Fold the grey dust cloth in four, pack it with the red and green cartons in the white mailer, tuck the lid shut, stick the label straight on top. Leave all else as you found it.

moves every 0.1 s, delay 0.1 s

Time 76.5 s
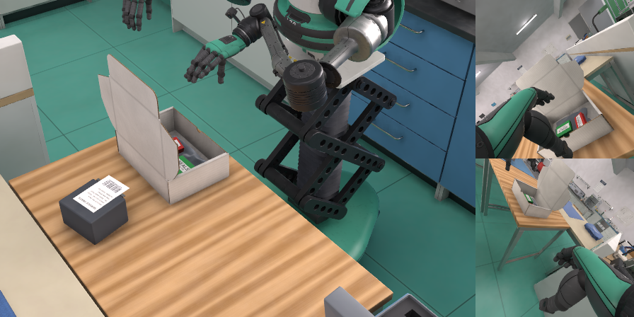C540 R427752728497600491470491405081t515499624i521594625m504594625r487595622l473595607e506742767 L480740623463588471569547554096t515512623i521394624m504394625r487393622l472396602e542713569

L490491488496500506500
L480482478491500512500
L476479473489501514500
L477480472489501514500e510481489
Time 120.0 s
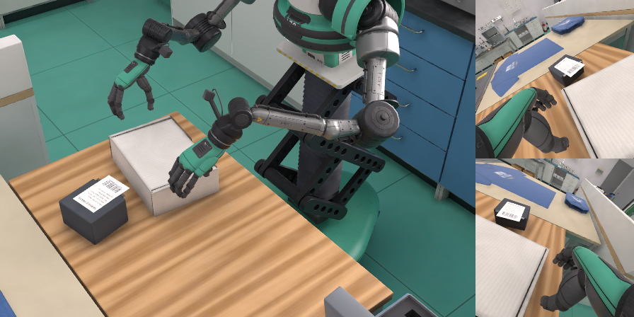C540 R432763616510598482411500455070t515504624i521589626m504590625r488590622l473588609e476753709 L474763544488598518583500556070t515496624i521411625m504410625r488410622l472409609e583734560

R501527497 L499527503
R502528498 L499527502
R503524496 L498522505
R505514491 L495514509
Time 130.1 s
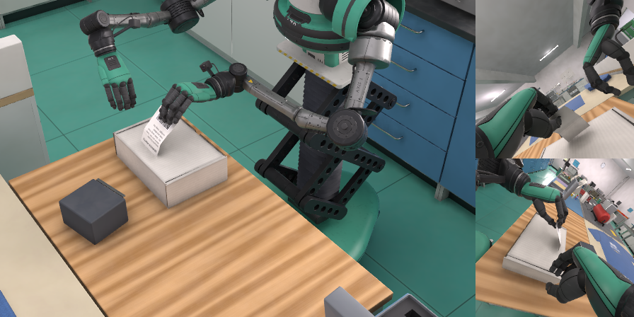C540 R427755618507600504545500410020t515529624i521564626m504564626r488564622l473567609e460731698 L457750589439564454552577539000t516458623i520446625m504447625r488449621l473448609e571749575

L507514505502500497500t500491497i500507497m500504498
L507511505504500495500
L505506504
L502502502
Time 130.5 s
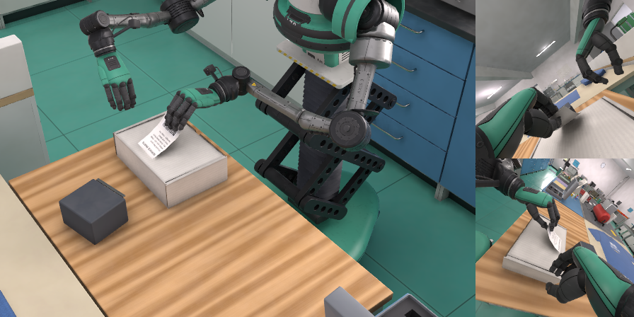C540 R427755618507600504545500410020t515529624i521564626m504564626r488564622l473567609e460731698 L460756592442569457555572542000t516458623i521447625m504447624r488449621l473448609e573751576

hold
hold
R505500493 L501500500501500499500
R511501487 L502501501501500498500
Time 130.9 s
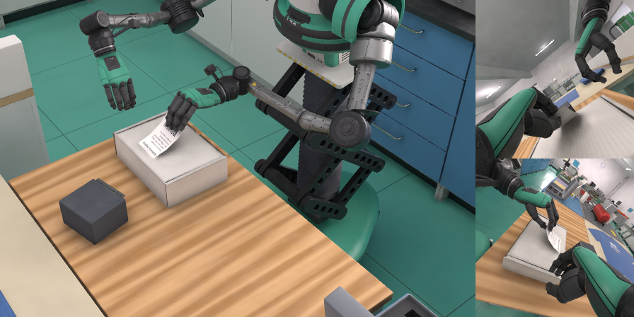C540 R427755618507600504544500410020t515529624i521564626m504564626r488564622l473567609e460731698 L460757592442570457556572542000t516458623i521447625m504447624r488449621l473448609e573751576

R513501483 L503505501503500496500
R513501483 L503510502505500494500e499499498
R513501484 L503512503506500492500
R513502484 L503512502507500490500
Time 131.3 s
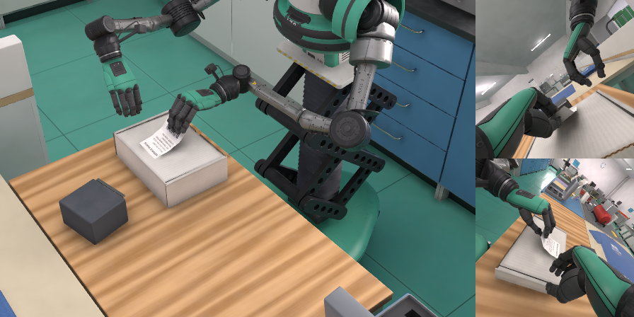C540 R432756611507600504545501410020t515529624i521564626m504564626r488564622l473567609e461731694 L461760593447576461561565545000t516458623i521447625m504447624r488449621l473448609e573751576

R513501484 L501511501507500490500
R512500485 L500509500506501491500
R508500490 L500505500504501495500
L500501500502500498500
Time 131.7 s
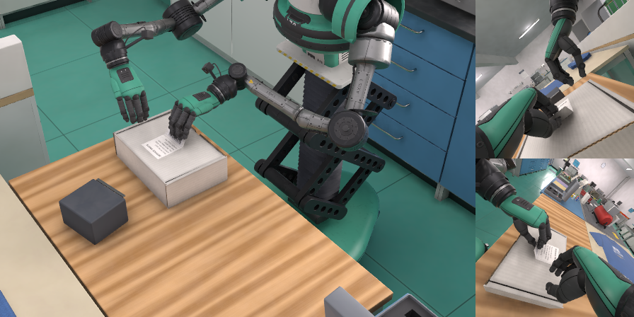C540 R437756604507600504545501410020t515529624i521564626m504564626r488564622l473567609e462732690 L462765593458585469569552550000t516458623i521446625m504448624r488449621l473448609e572751577

R500500500
hold
Lt499491497r500502499
hold
R504500495 L500500500500501500500
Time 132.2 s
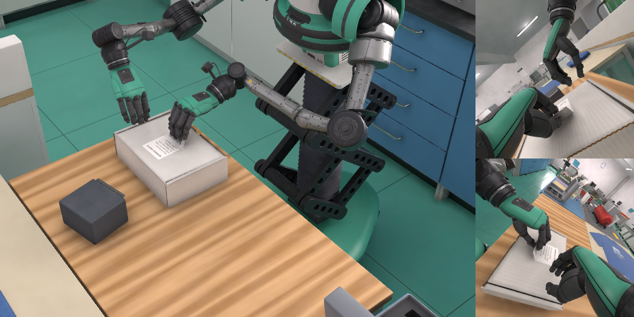C540 R438756604507600504545500410020t515529624i521564626m504564626r488564622l473567609e462732690 L462765593459586470569551551000t516458623i521447625m504448624r488448621l473448609e572751577

R512501485 L501499499500503500500
R518502478 L502498499500504501500
R519503476 L502499499500504501500
R520505478500500500500 L502500499500504500500
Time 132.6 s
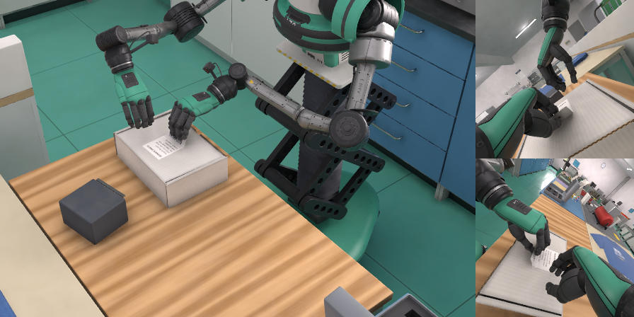C540 R442757599507600504545500411020t515529624i521564626m504564626r488564622l473567609e464732686 L462765593457586471571552548000t515458624i521447625m504448624r488450621l473448609e573750575

R521508480
R516508485
R508504493 Lm500502500r500499500l499501500
hold
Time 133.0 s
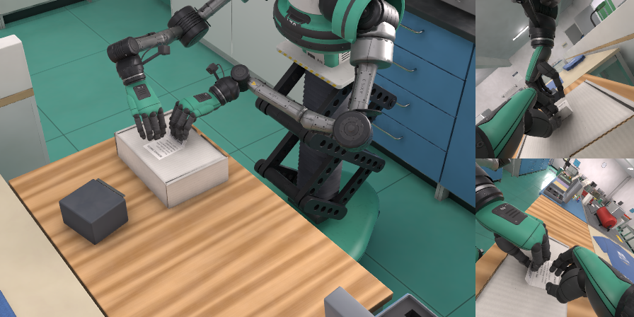C540 R450760590507600504545501411020t515529624i521564626m504564626r488564622l473567609e467733681 L463765593457586472572551546000t515458624i521446625m504448624r488450620l473448609e575749574

hold
hold
hold
R505509497
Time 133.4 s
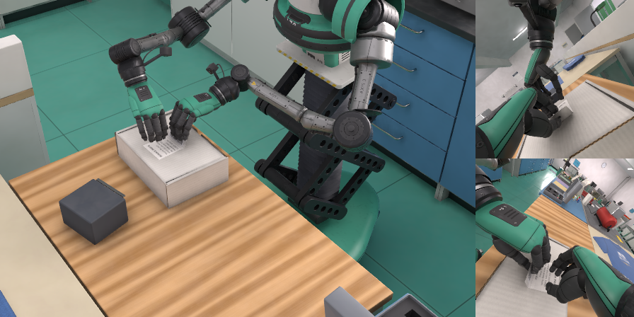C540 R450760590507600504545500411020t515529624i521564626m504564626r488564622l473567609e467733681 L463765593457586472572552546000t515458624i521446625m504448625r488449620l472449609e575749574

R510517495
R509517496
R503511498
R500508500
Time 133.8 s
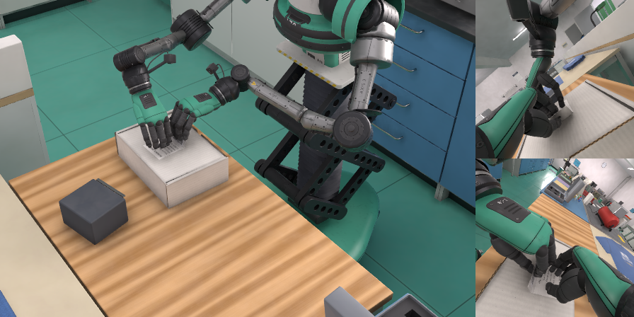C540 R453765588507600504545500411020t515529624i521564626m504564626r488564622l473567609e469735681 L463765593457586472572551546000t515458624i521446625m504448625r488449620l472449609e575749574

R500506500
R500505500
hold
Rm500502501 Lt500491497i500508497m501503498r500499500
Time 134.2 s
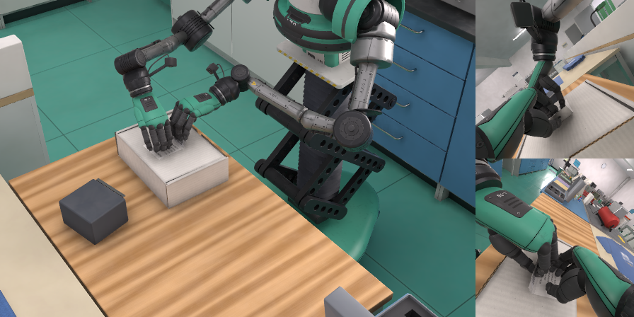C540 R453767588507600503545500411020t515529624i521564626m504563625r488564622l473567609e469736680 L463765593457586472572552546000t515458624i521446625m504448625r488449620l472449609e575749574

hold
Rt500501500 Lt500493498i500506498m500502499
R500504501m499503501 Lt500498499i499502499m500501500r500501500
Lt500501500i499499500m499499500r500501500l500499500
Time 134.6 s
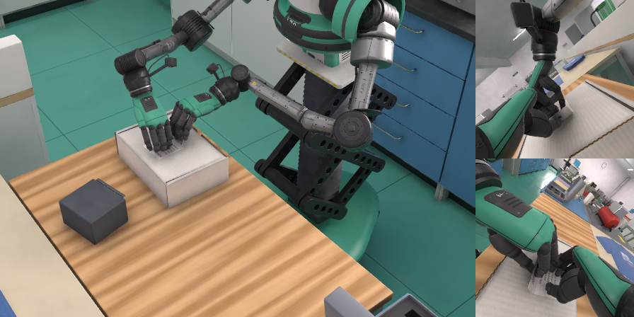C540 R453767588507600504545500411020t515529624i521564626m504563625r488564622l473567609e469736680 L463765593456586472572552546000t515458624i521446625m504448624r488448620l472449609e575749574

Lt500501500i500498500m500498500r500499500l500498500
Rm500503502 Lt500502500i500498500m500497500r500497500l500497500
Lt500502500i500497500m500497500r500496500l500497500
Lt500506500i500494500m500493500r500492500l500494500
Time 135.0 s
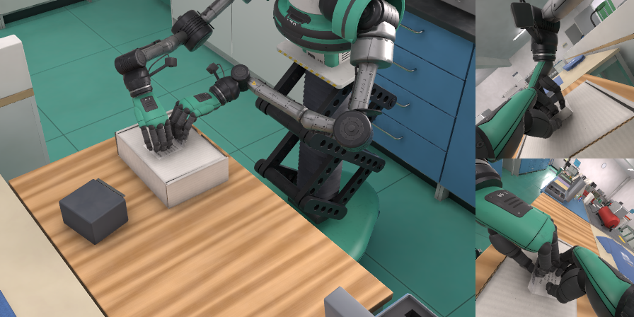C540 R453767588507600504545500411020t515529624i521564626m504564624r488564622l473567609e469736681 L463765593456586472572552546000t515460624i521445625m504446625r488448620l472447609e575749574

Lt500513500i500490501m500489501r500491500l500487500
Rm500504502 Lt500514500r500490501l500488500
Lt499512499r500492501l500491500
Lm500498500l500496500
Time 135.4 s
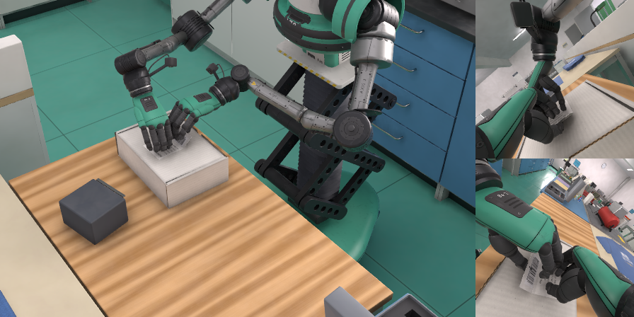C540 R453767588507600503545500411020t515529624i521564626m504563625r488564622l473567609e469736681 L462765593456586472572552546020t516471624i521436626m504435625r488438621l472435609e575749574

Lt499506500l500498500
Rm499504503
Lt499503501
Rm499505503
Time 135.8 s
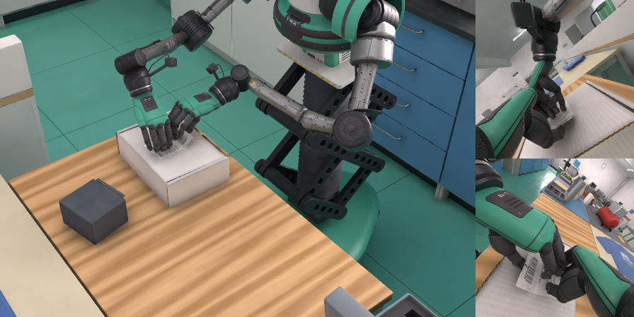C540 R453767588507600503545500411019t515530624i521564626m504563625r488564622l473567609e469736681 L462764593456586472572552546027t515476624i521434626m504434625r488433621l472431609e574749574

Lt498502501
Lt498501501
Lt499500501
Rm500506503 L500499500
L500498502t499500500
L503497504t499500500
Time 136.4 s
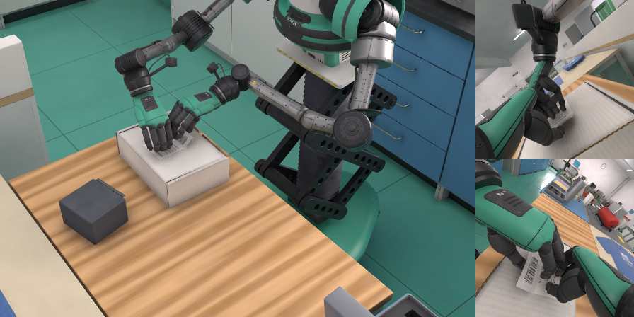C540 R453767588507600503545500411019t515530624i521564626m504563625r488564622l473567609e469736681 L463764593456586472572552546026t515475625i521434626m504434625r488433621l472431609e575749574

L507497506t500498500
Rm500507503 L510497507501500499500
L511495507501500498500t501498500e502498498
L506490503502500497500e497495496
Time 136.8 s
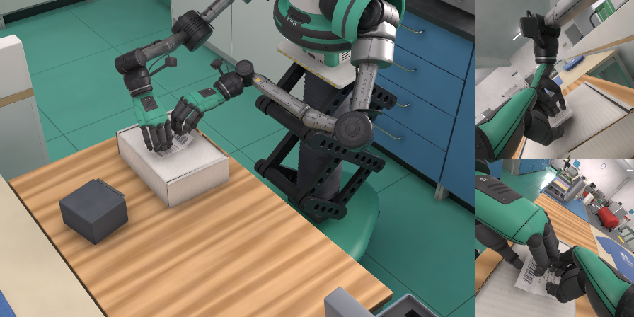C540 R453767588507600503545500411019t515530624i521564626m504564625r488564622l473567609e469736681 L466763596457586473573551546025t514474625i521434626m504434625r488433621l472431609e575750575

R499505500 L500485498502500497500
R496505498 L491488492
R493504496 L485496489501500499500
R491504494m499507503 L486509490
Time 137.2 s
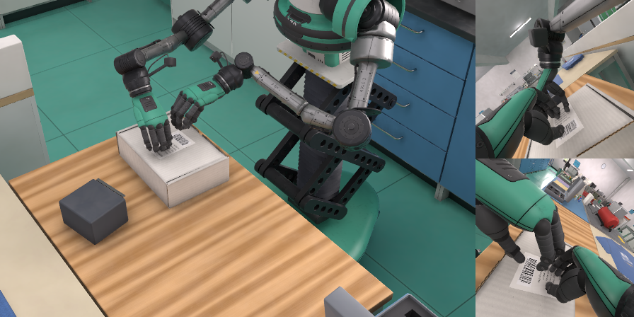C540 R452767588507600503545500411020t515530624i521564626m505564625r488564622l473567609e469735680 L465758595460588475574548547024t515473625i521434626m504434625r488433621l472431609e573748573

R491504493 L491518493
R491504494m499507503 L495519496
R491503494 L498515498
R490503494 L499510499
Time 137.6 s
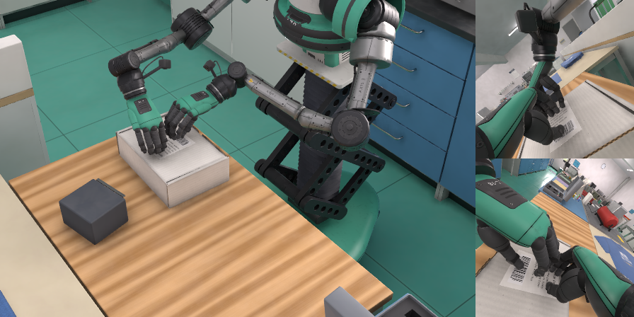C540 R449767585507600503545500411020t515530624i521564626m504564625r488564622l473567609e469732677 L462764592460588475574547548024t515473625i521434626m504434625r488433621l472431609e573749574

R490503494 L498507498
L494506496t500502500
Rm499504501 L490505493
L488505491t500505501e493496498
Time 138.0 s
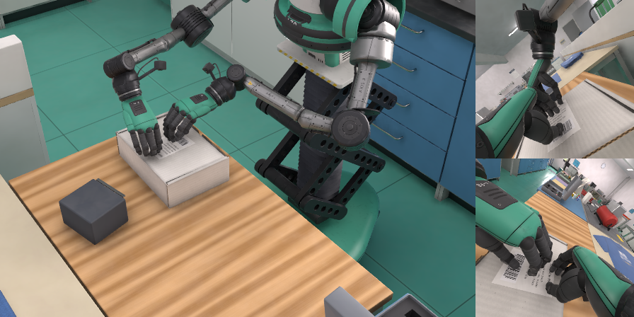C540 R447767583507600504545500411021t515530624i521564626m504566626r488564622l473567609e469728673 L461765592460588475574547548020t515469624i521434626m504434625r488433621l472431609e573749575

L489505491
Rm499503501 L493504493t499507502
L497505496
Rm500502501 Lt499507502
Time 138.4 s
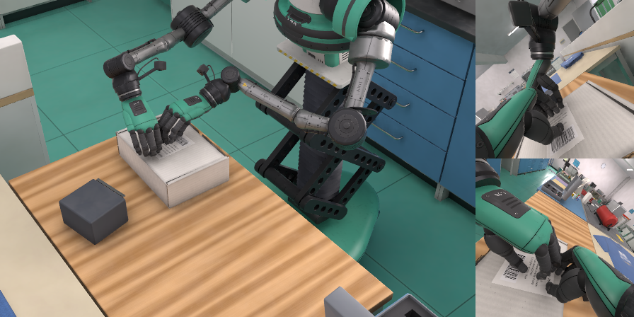C540 R447767583507600503545500411021t515530624i521564626m503567626r488564622l473567609e469729673 L457765589460588476574547548021t516470624i521434626m504434625r488433621l472431609e570748574

Rm500501501 Lt499507501
R497500500 L499503498t498508501
R497483501m500500501 L500487497
R497465505500501500500 L503469495499500499500t498508501
R497460518498505500500m500498499e487501522 L513461488500502499500t499501500
R495469534497509500500t500497500i500503500m500500499r500503500l500502500 L524469480501503498500t500499500i500497500m500497500r500497500l500497500
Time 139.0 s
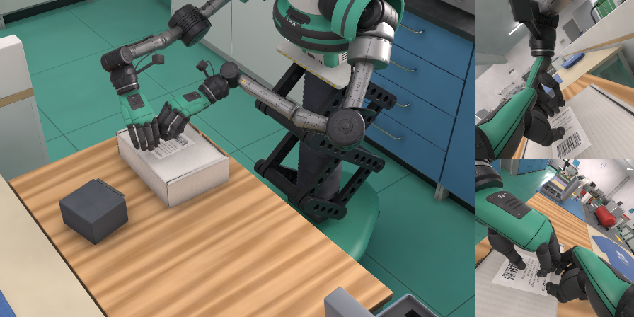C540 R445760584507600504544500410021t515530624i521564626m504567627r488564622l473567609e468727674 L457759588460588475575547548028t514477625i521434626m504434625r488433621l472431609e569746573

R493480544496512501500t500491500i500508500m500506499r500508500l500508500 L531480473501504497500t501504500i500491500m500492500r500492500l500491500e534480476
R492488548495514501500t500486500i500513499m500512499r500514500l500512500 L534488470501505496500t501510500i500486500m500487500r500488500l500486500e542478476
R491493549495515500500t500483500i500516500m500515500r500515500l500513500 L535492468502506496500t501515500i500483500m500484500r500484500l500484500e546476479
R491494550496515500500t500483500i500517500m500517500r500516500l500516499 L535494469502506496500t500517500i500483500m500483500r500483500l500485498e548473482
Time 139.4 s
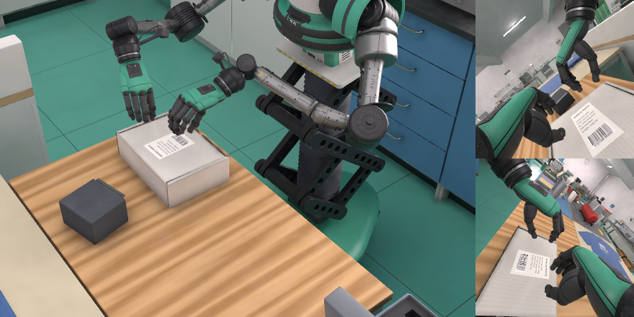C540 R443750600505600496529494404035t515522624i521572626m504572625r488572622l473575609e463735694 L469749578462590479579543544040t515481625i521426626m504426626r488425621l472423610e582738563

R491493550496515501500t500482500i500518500m500518500r500516500l500516498 L535494469502506496500t500518500i500483500m500482500r500483500l500486496
R491493549495515501500t500483500i500515500m500517500r500517500l500515496 L535494469502505496500t500515499i500486499m500486499r500487500l500489496
R492493549495515500500i500511500 L535494468502505496500r500491500
R492494546496513500500l500505498 L532494470502505497500m500496500
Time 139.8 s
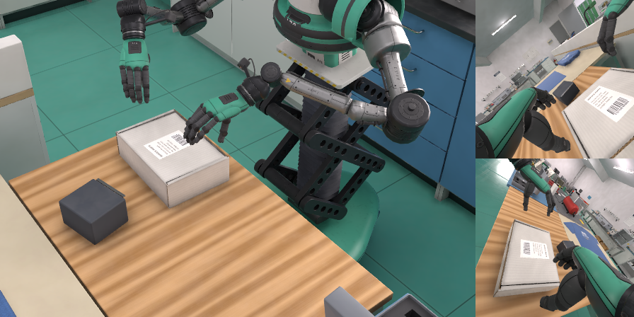C540 R439747620501599487507487401080t515500625i521594626m504594626r488593622l473595607e465742717 L484747565466593484585537538083t515502625i521404626m504404626r488405622l472403606e603725557

R495496529498508500500 L520495481501503498500t500501500
R498499511499503500500
L500501499
R499501499
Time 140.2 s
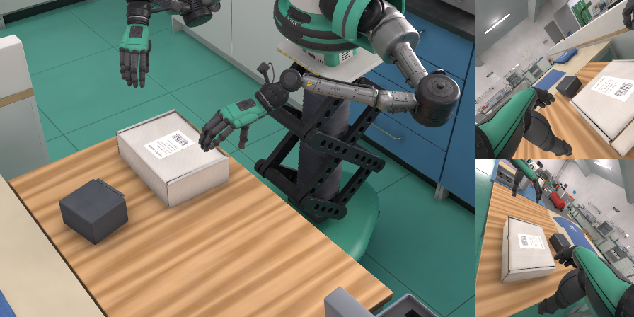C540 R437745633499598482494482402091t515494624i521600626m503599626r488599622l473599605e469743730 L494745557468594487587534535090t515506624i521401625m504400625r488400622l472401605e614715557

Rl499501500
hold
L501500501
R500500501
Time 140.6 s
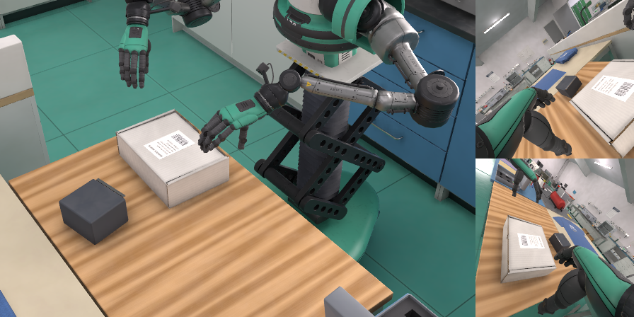C540 R437745633499598483495483402091t515494624i521600626m503599626r488599622l472599605e469743730 L493745556468594487587534535090t515506624i521401625m504400625r488400622l472401605e614715557

hold
hold
hold
hold
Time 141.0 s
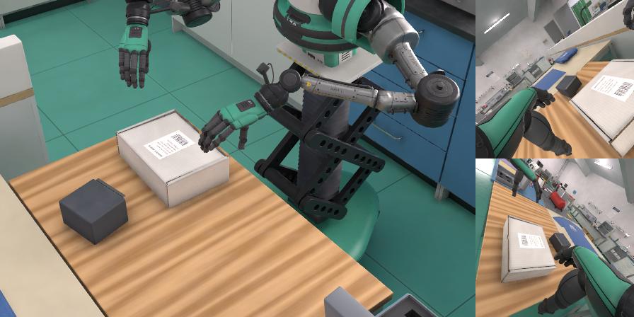C540 R437745633499598483495483402091t515494624i521600626m503599626r488599622l472600605e469743730 L494745557468594487587534535090t515506624i521401625m504400625r488400622l472401605e614715557

hold
hold
hold
hold
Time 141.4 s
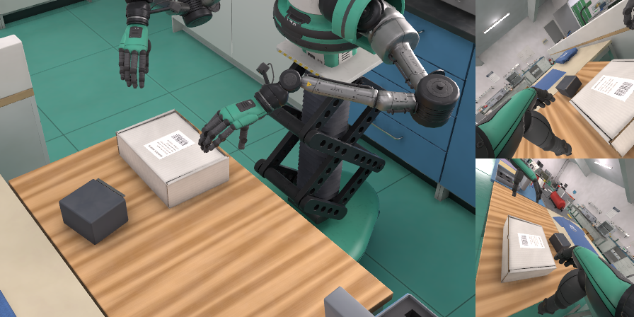C540 R437745633499598483495483402091t515494624i521600626m503599626r488599622l472600605e469743730 L494745557468594487587534535090t515506624i521401625m504400625r488400622l472401605e614715557

done
